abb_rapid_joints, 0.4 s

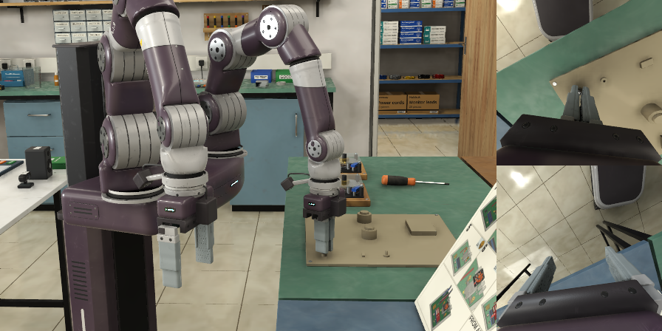R joints 41 1 30 114 0 34 -41, 285 -383 139, 0 0 -100, 0 100 0, 94. L joints -20 19 41 103 0 18 5, 362 79 23, 0 0 -100, 27 96 0, 8. Torso joints 678. Base. Camera 770 -1222 529, -40 89 -23, 91 41 -2
T_ROB_R: MoveAbsJ [40.7,1.4,30.3,114.5,0.0,33.9,-40.7], vmax, fine, tool0;
T_ROB_R: g_MoveTo 94.0;
T_ROB_L: MoveAbsJ [-20.0,18.7,40.8,102.8,-0.3,17.7,4.8], vmax, fine, tool0;
T_ROB_L: g_MoveTo 7.9;
Set_torso [677.6];
Set_base [0.0,0.0,0.0];

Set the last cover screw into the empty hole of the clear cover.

T_ROB_L: MoveAbsJ [-18.1,12.5,38.6,106.9,-0.3,22.1,17.2], vmax, fine, tool0;
T_ROB_L: g_MoveTo 5.7;
